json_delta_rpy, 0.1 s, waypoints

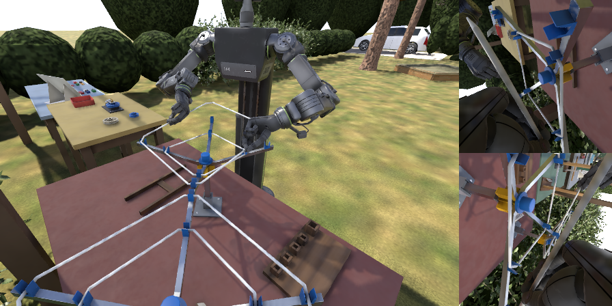R 586 -35 340, 78 -31 -54, 31 95 -10, 0, tips 13 35 104, 20 42 104, 5 39 103, -8 36 47, -18 35 42. L 617 292 339, 82 -20 -54, 30 95 11, 0, tips 14 -33 104, 20 -42 105, 5 -37 103, -8 -36 47, -18 -35 43. Base. Camera 1106 507 641, -75 -42 -52, -49 87 1

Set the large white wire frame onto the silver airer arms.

{"right": {"position": {"x": -3.9, "y": 1.6, "z": -40.0}, "rotation": {"roll": 0.1, "pitch": 0.2, "yaw": 0.9}, "thumb": {"thumb_x": 0.9, "thumb_y": 11.0, "thumb_z": -4.7}, "index": {"index_x": -1.1, "index_y": -3.7, "index_z": -1.6}, "middle": {"middle_x": -0.1, "middle_y": -0.8, "middle_z": -1.1}, "ring": {"ring_x": -0.2, "ring_y": -0.7, "ring_z": -0.2}, "little": {"little_x": 0.6, "little_y": -0.9, "little_z": 0.9}}, "left": {"position": {"x": -3.2, "y": -1.4, "z": -38.7}, "rotation": {"roll": -0.1, "pitch": 0.2, "yaw": 0.0}, "thumb": {"thumb_x": 0.4, "thumb_y": -10.5, "thumb_z": -3.9}, "index": {"index_x": -1.7, "index_y": 2.6, "index_z": -1.9}, "middle": {"middle_x": -0.2, "middle_y": 1.2, "middle_z": -0.6}, "ring": {"ring_x": -0.1, "ring_y": 0.1, "ring_z": -0.4}, "little": {"little_x": 0.5, "little_y": 0.9, "little_z": 0.6}}, "base": {"forward": 0.1, "left": -0.2, "turn_left": 0.0}}
